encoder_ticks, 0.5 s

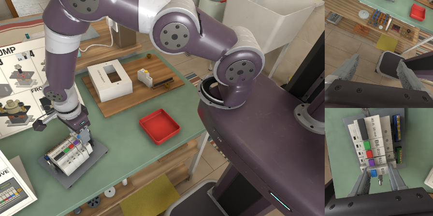R joints 35 64 -7 102 0 21 126, 407 -433 887, 0 0 -100, 32 -95 0, 44. L joints 34 29 12 130 55 44 17, 314 208 1030, 9 -63 -77, -98 -20 6, 94. Torso joints 804. Base. Camera 430 30 1489, -41 -52 -75, -82 57 5
2448,2777,1973,3208,2051,2282,3482,44,2440,2373,2184,3530,2668,2551,2240,94,804,0,0,2048

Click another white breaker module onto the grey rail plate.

2446,2790,1979,3201,2058,2264,3477,34,2440,2373,2184,3530,2668,2551,2240,94,804,0,0,2048
